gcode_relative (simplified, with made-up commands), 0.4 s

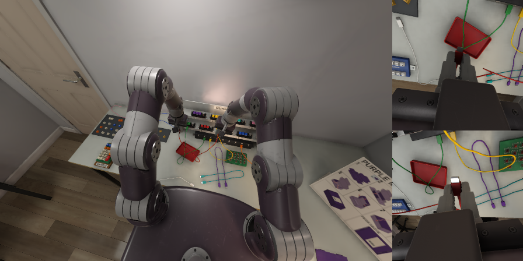R 499 -3 230, 5 22 -97, -2 -97 -22, 15. L 479 218 229, 8 0 -100, -1 -100 0, 11. Base. Camera 16 18 904, 57 13 -81, 22 -97 0

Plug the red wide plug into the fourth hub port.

T1 G91 G1 X-0.2 Y-0.6 Z0.1 A0.0 B0.0 C0.0 S0.0
T2 G91 G1 X-0.2 Y-0.5 Z0.0 A-0.1 B0.1 C0.2 S0.2
